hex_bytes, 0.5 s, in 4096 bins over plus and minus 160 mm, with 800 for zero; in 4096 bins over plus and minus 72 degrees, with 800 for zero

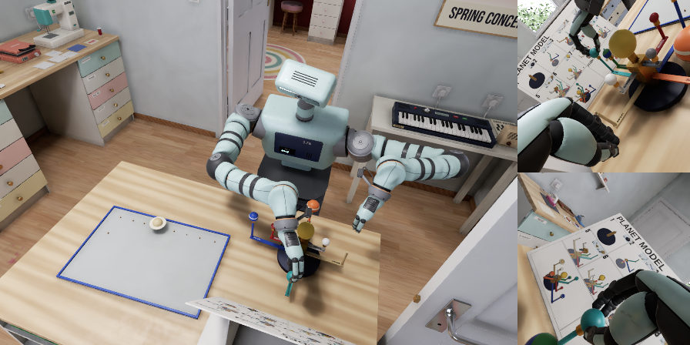R 140 747 438, 2 94 -33, 17 -33 -93, 20, tips 12 22 104, 20 54 105, 5 56 106. L 356 756 607, 0 100 0, 56 0 83, 0, tips 13 -35 104, 20 -42 105, 5 -41 105. Base. Camera 888, 4 67 74, 100 -7 0

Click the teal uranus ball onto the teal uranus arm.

8017FE7F3800800800F508037DB80B7FE80B8028028188098028047FE800800800FF2800800800800800800800800800800800800
